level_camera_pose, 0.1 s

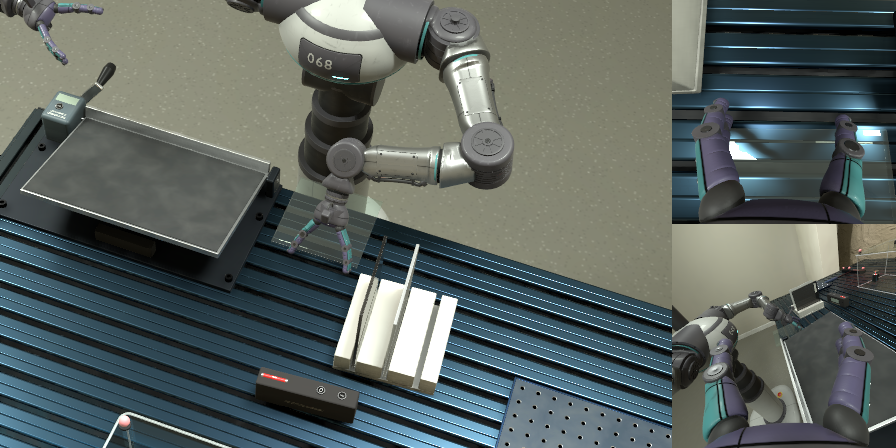R -314 1232 1304, 87 7 -48, -48 27 -83, 83, tips 0 -50 96, 8 49 97, -8 49 97. L 80 1489 1078, -21 76 -61, -93 5 37, 83, tips 0 50 96, 8 -49 96, -8 -49 97. Camera 1500, 6 79 61, 100 -7 0
R421808576587507452452527417083t500500500i500500500m500500500 L520872519479576439407505537083t500500500i500500500m500500500

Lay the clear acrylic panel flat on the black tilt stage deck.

L521873521480577440407504536083t500499500
